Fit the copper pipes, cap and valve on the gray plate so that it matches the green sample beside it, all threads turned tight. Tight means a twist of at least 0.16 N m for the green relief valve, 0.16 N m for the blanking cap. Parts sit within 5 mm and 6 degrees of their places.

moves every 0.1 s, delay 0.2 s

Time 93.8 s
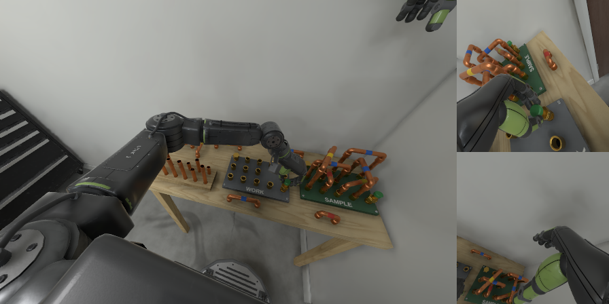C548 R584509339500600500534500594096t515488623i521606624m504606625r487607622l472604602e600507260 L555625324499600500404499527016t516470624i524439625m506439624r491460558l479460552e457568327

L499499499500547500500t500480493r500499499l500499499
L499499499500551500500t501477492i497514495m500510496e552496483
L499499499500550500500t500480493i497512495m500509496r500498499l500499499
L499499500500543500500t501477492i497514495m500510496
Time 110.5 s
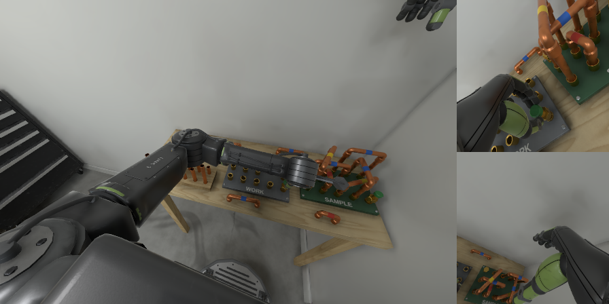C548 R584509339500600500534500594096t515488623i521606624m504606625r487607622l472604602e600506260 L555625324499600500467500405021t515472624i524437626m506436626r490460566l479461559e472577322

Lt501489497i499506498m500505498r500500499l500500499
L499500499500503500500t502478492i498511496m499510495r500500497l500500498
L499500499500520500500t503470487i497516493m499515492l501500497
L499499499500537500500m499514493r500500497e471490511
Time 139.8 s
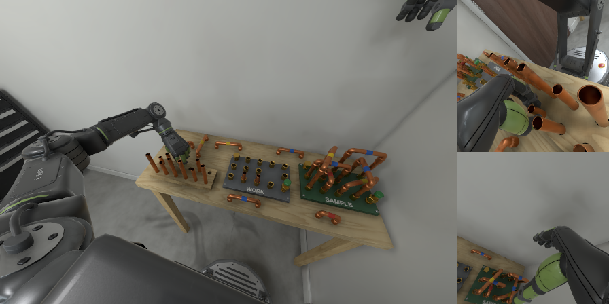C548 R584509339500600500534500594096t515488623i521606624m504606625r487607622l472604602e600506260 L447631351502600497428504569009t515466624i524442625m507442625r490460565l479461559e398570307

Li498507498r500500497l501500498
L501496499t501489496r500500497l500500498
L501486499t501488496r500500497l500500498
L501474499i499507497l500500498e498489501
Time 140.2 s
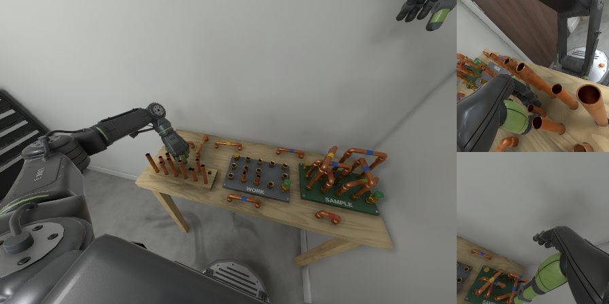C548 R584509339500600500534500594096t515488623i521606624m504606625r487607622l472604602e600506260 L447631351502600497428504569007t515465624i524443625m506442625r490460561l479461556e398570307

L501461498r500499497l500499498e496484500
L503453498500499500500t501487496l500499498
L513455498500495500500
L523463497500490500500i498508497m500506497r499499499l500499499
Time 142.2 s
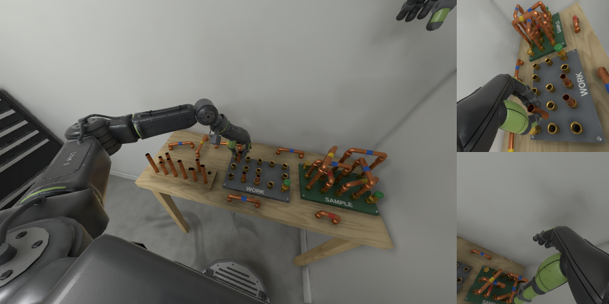C548 R584509339500600500534500594096t515488623i521606624m504606625r487607622l472604602e600506260 L514616348503600499402503481007t515465624i524443625m506442625r490457556l478458551e419567321

L505508499
hold
hold
hold
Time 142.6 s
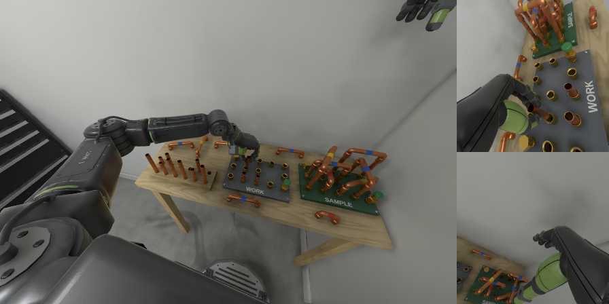C548 R584509339500600500534500594096t515488623i521606624m504606625r487607622l472604602e600506260 L519621348503600500404503473007t515465624i524443625m506442625r490457556l478458551e421569322

hold
hold
L499499499
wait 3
L499500498500499500500
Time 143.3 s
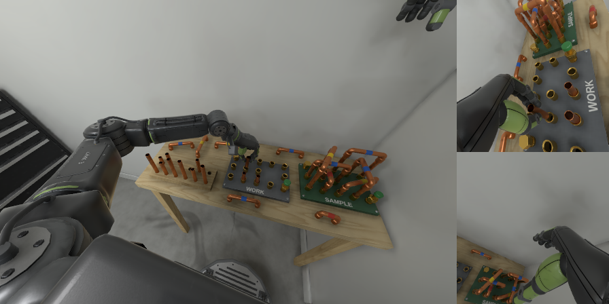C548 R584509339500600500534500594096t515488623i521606624m504606625r487607622l472604602e600506260 L519621348503600501404503473007t515465624i524443625m506442625r490457556l478458551e421569322

L497501497499499499500
L497502497
L498503498
L500504499
L500504499
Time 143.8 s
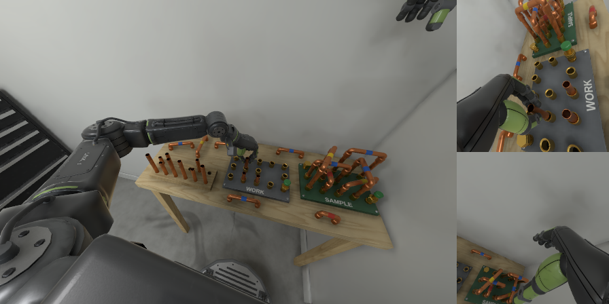C548 R584509339500600500534500594096t515488623i521606624m504606625r487607622l472604602e600506260 L518622347504600500404503472007t515465624i524443625m506442625r490457556l478458551e420570321

L500504499
L500505499
L500505499
L500504499
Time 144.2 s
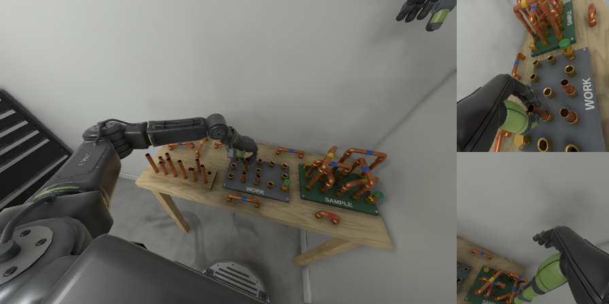C548 R584509339500600500534500594096t515488623i521606624m504606625r487607622l472604602e600506260 L518625347504600500404503472007t515465624i524443625m506442625r490457556l478458551e420571321

L499504499
L499504499
L500504499
L500505499
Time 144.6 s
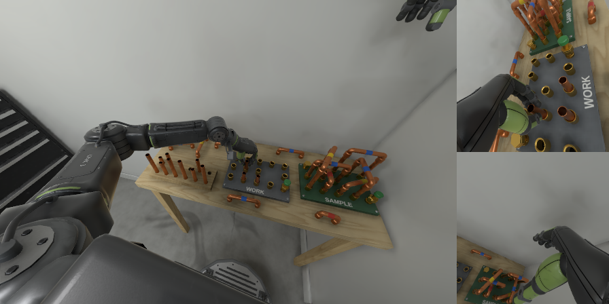C548 R584509339500600500534500594096t515488623i521606624m504606625r487607622l472604602e600506260 L518627347503600500404503472007t515465624i524443625m506442625r490457556l478458551e420572321

L500504499
hold
L499499499
hold
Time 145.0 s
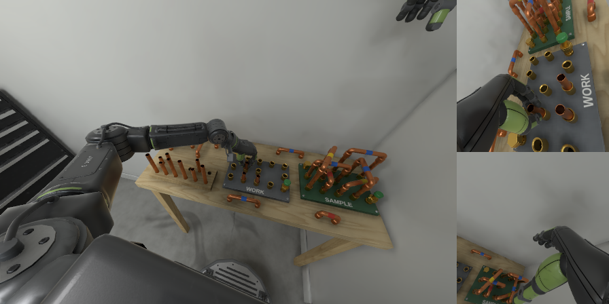C548 R584509339500600500534500594096t515488623i521606624m504606625r487607622l472604602e600507260 L518629347504600500404503472007t515465624i524443625m506442625r490457556l478458551e421573321

L500499499
hold
hold
hold
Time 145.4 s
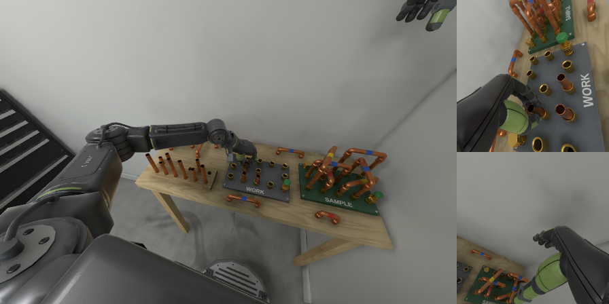C548 R584509339500600500534500594096t515488623i521606624m504606625r487607622l472604602e600507260 L518629347504600500404503472007t515465624i524443625m506442625r490457556l478458551e421573321

Lt501491497i499506498m500504498
Lt500498500i500501500m500501500
Lt500502500i500498500m500498500
L499497499t500503500i500496500m500496500
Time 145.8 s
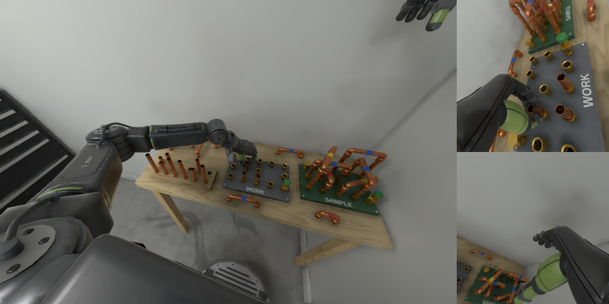C548 R584509339500600500534500594096t515488623i521606624m504606625r487607622l472604602e600507260 L518629347504600500404503472008t515466624i524443625m506442625r490457556l478458551e421573321

L499487499t500506500i500492500m500493500r500501501l500500501
L498475499499500500500t500510500i500489500m500490500r500502504l500502504
L489470500498500499500t500507500i500492500m500493500r500501503l500501503
L478472501497500499500r500502506l500501504
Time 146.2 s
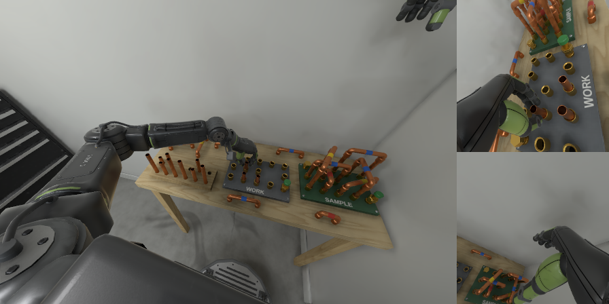C548 R584509339500600500534500594096t515488623i521606624m504606625r487607622l472604602e600507260 L518625347504600499404503472019t515470624i524437625m506436625r490457556l478458551e420572321

L463477503495500499500r500501504
L452481505493500498500r500500504l501502504
L447485506491500497500r500500502
L446489506491501498500r500500502l501501503
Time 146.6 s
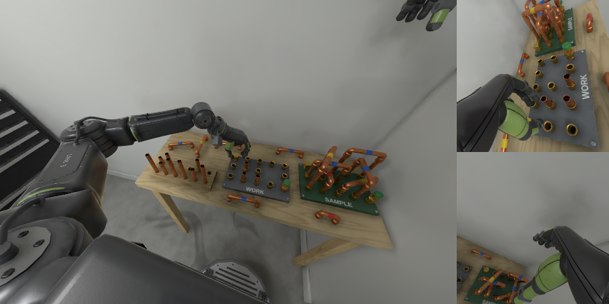C548 R584509339500600500534500594096t515488623i521606624m504606625r487607622l472604602e600507260 L506614348505600493404503472030t514476624i524430625m506431625r490459563l478460556e412567318

L446491506492501498500r500500502
L447493506492500498500r500500502e476492481
L447494505491500498500
L446496505491500498500
